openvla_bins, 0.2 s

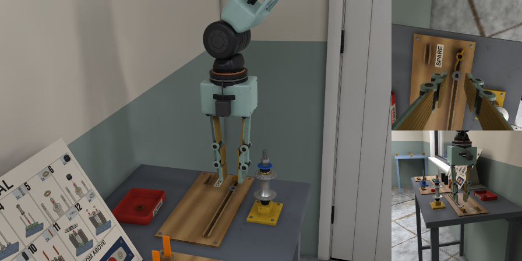R 92 103 1198, 6 93 37, 93 8 -35, 35. Camera 612, -6 -93 -37

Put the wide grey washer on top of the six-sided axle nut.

128 134 131 128 128 128 51
